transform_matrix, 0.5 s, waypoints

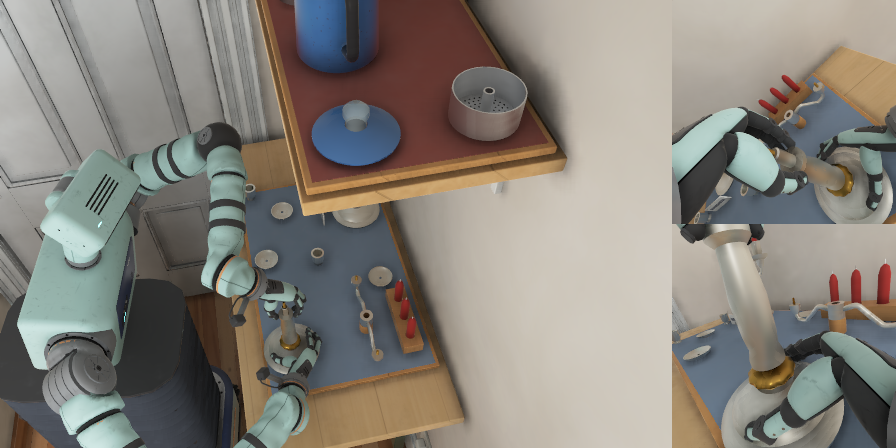R 474 -83 35, -41 76 -50, 86 51 7, 81, tips 13 -7 103, 20 89 104, 5 90 105. L 472 -83 177, 0 0 -100, -97 -24 0, 28, tips 13 -19 104, 20 -58 105, 5 -59 105. Base. Camera 571 -737 1273, 1 63 -78, 100 -5 -3
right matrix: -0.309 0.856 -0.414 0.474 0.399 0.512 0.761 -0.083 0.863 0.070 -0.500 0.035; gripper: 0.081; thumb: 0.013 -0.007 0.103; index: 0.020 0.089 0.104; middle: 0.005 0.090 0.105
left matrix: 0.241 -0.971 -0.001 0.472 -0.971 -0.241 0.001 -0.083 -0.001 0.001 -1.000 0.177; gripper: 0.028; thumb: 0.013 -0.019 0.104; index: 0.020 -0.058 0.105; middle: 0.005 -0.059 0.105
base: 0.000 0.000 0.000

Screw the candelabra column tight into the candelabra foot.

right matrix: -0.308 0.856 -0.415 0.474 0.400 0.512 0.760 -0.083 0.863 0.068 -0.500 0.034; gripper: 0.080; thumb: 0.010 -0.005 0.103; index: 0.020 0.089 0.105; middle: 0.004 0.087 0.106
left matrix: -0.755 -0.656 -0.001 0.471 -0.656 0.754 0.007 -0.082 -0.004 0.006 -1.000 0.174; gripper: 0.011; thumb: 0.013 -0.029 0.102; index: 0.019 -0.052 0.104; middle: 0.005 -0.054 0.104
